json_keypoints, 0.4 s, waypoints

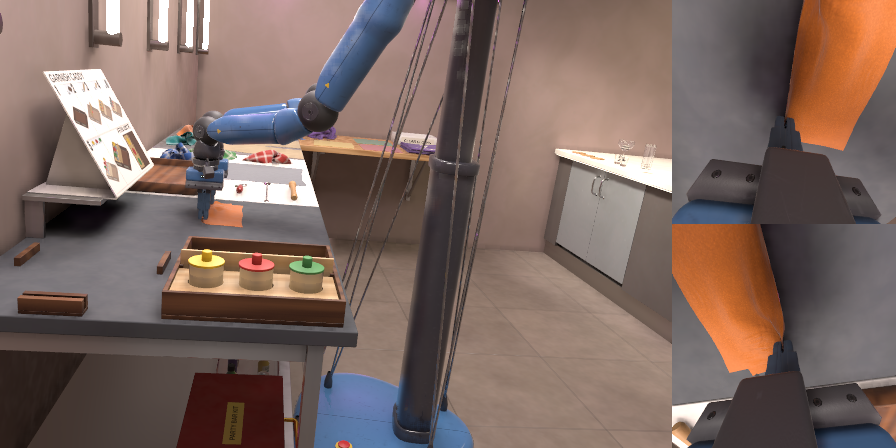R 559 -107 871, 0 0 -100, 98 17 0, 2. L 531 59 870, 0 0 -100, -99 -17 0, 2. Base. Camera 124 1554 1286, 3 -97 -26, -99 -6 10
{"right": {"points": [559.1, -107.4, 990.8, 548.5, -109.4, 870.8, 570.4, -105.5, 870.8]}, "left": {"points": [530.6, 59.1, 990.3, 520.1, 57.6, 870.2, 542.1, 61.4, 870.3]}, "base": [0.0, 0.0, 0.000]}

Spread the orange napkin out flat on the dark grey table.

{"right": {"points": [559.3, -107.3, 989.6, 539.9, -111.1, 869.5, 579.5, -104.1, 869.6]}, "left": {"points": [530.7, 59.0, 989.9, 511.4, 56.0, 869.8, 551.1, 62.9, 870.0]}, "base": [0.0, -0.1, 0.000]}
